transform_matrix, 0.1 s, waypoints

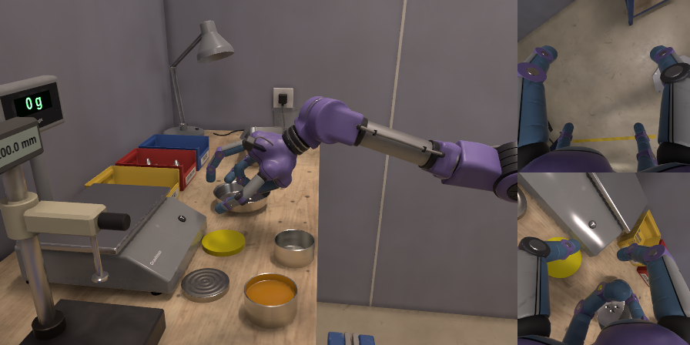R 817 -608 105, 74 -22 -63, -18 -98 12, 105, tips 0 -67 179, 45 0 179, 0 57 179, 26 0 113. L 461 412 299, 31 12 -94, 17 -98 -6, 195, tips 0 110 179, 110 0 179, 0 -110 179, -110 0 179. Camera 830 228 474, -9 -93 -37, -99 10 -1
right matrix: 0.643 -0.182 0.744 0.817 -0.027 -0.976 -0.215 -0.608 0.765 0.118 -0.633 0.105; gripper: 0.105; thumb: 0.000 -0.067 0.179; index: 0.045 0.000 0.179; middle: 0.000 0.057 0.179; ring: 0.026 0.000 0.113
left matrix: 0.934 0.173 0.311 0.461 0.143 -0.983 0.116 0.412 0.326 -0.063 -0.943 0.299; gripper: 0.195; thumb: 0.000 0.110 0.179; index: 0.110 0.000 0.179; middle: 0.000 -0.110 0.179; ring: -0.110 0.000 0.179

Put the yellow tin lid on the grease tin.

right matrix: 0.696 -0.163 0.699 0.823 -0.080 -0.985 -0.150 -0.578 0.714 0.049 -0.699 0.095
left matrix: 0.934 0.172 0.312 0.461 0.143 -0.983 0.114 0.412 0.327 -0.062 -0.943 0.299
